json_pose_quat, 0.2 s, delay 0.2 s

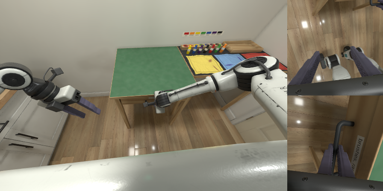R 493 -129 708, 44 -1 -90, 90 -1 44, 12. L 363 228 901, -1 -34 -94, -2 -94 34, 80. Base. Head -6 54. Camera 143 -7 1321, 58 -6 -81, -10 -100 0
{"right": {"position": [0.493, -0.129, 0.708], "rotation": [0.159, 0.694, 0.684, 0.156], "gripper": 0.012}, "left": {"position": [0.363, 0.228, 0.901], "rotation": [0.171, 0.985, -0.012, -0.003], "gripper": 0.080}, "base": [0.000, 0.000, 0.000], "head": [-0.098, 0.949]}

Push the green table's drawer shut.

{"right": {"position": [0.492, -0.130, 0.709], "rotation": [0.161, 0.697, 0.682, 0.156], "gripper": 0.025}, "head": [-0.101, 0.949]}
